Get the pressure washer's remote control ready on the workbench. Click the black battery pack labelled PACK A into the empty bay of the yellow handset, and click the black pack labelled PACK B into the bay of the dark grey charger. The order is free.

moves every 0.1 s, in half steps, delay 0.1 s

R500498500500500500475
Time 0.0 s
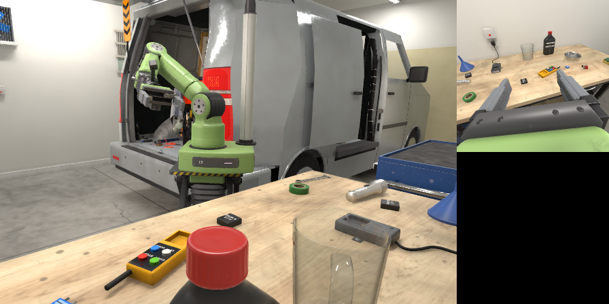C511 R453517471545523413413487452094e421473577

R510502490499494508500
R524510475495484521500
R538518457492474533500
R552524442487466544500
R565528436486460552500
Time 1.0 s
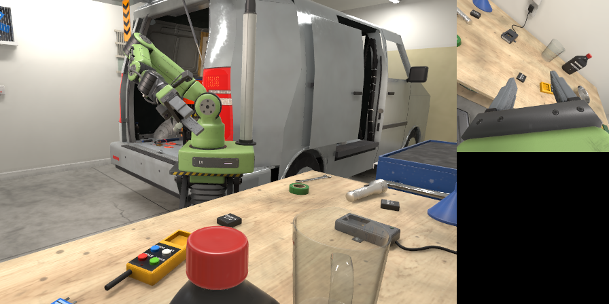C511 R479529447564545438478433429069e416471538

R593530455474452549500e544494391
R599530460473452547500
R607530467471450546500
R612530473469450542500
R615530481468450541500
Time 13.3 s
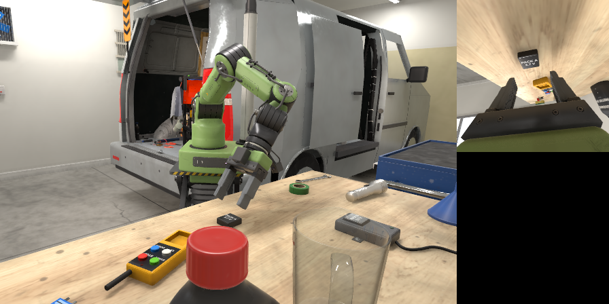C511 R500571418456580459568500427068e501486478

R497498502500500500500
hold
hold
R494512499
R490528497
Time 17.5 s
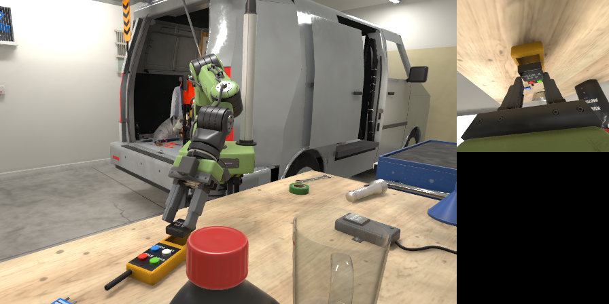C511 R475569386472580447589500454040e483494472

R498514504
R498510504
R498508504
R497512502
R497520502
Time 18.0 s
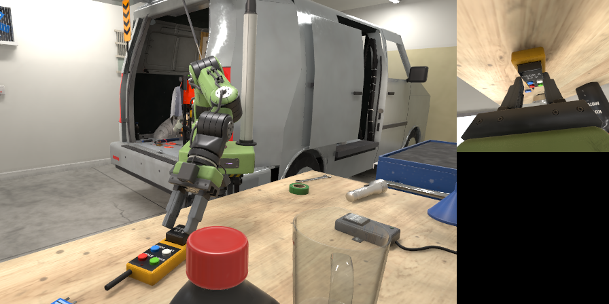C511 R475573386472580447589500454040e482495471

R498528504
R498536504
R498542504
R500544503
hold
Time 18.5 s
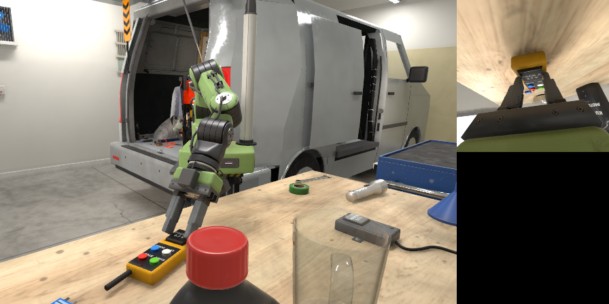C511 R475575386472578445589500454041e483498470

R498524504
R498512504
R498502504
R498492504
hold
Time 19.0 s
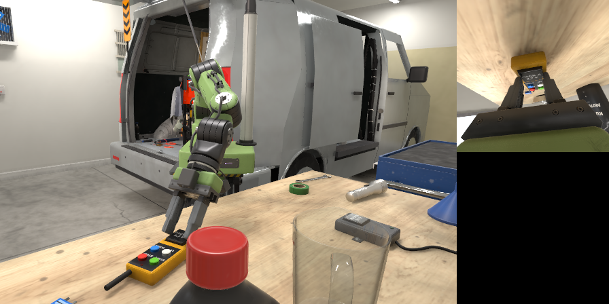C511 R475575386472579446589500454040e483497470

R498496504
R500498503
hold
hold
R498498504500500500528
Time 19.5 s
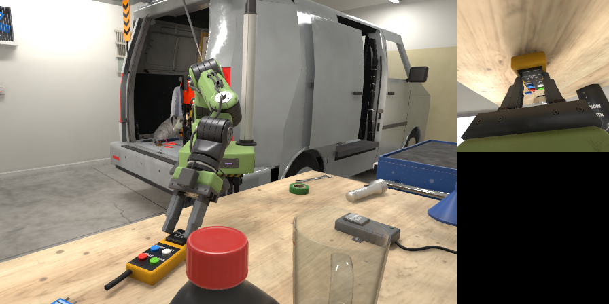C511 R475575386472580447589500454040e483497471

hold
hold
hold
hold
hold
R500488503
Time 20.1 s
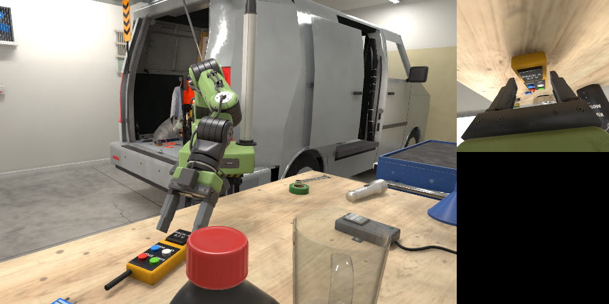C511 R475575386472580447589500454068e483497471

R500472507
R505452514e494468512
R507434520e490454520
R510424527
R516418535
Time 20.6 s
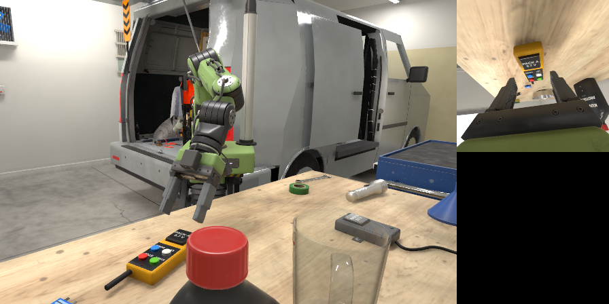C511 R476564389472580447589500454068e481490473

R519420540
R519424540
R515436534
R509452526
R507468517
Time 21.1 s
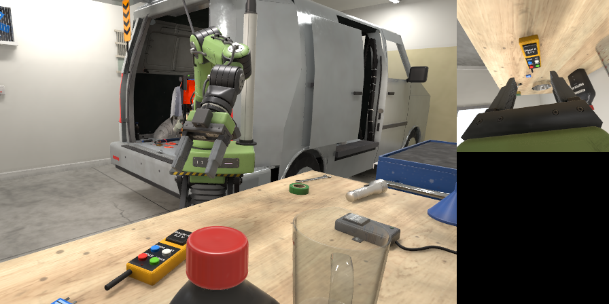C511 R481545398472580447589500454068e482474482

hold
hold
hold
hold
hold
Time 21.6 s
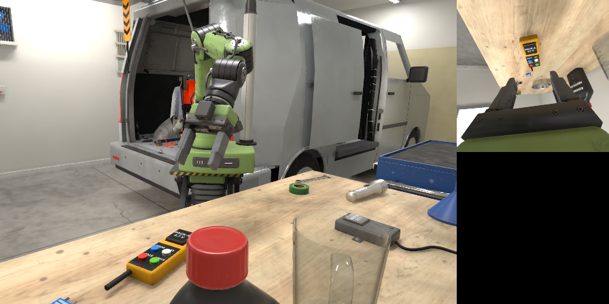C511 R482543399472580447589500454068e483471484

hold
R497496502
hold
hold
hold
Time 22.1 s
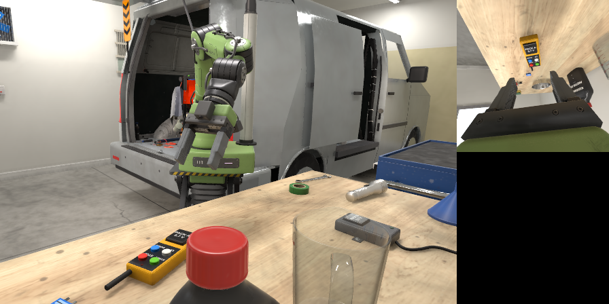C511 R482543399472580447589500454068e483471484

done
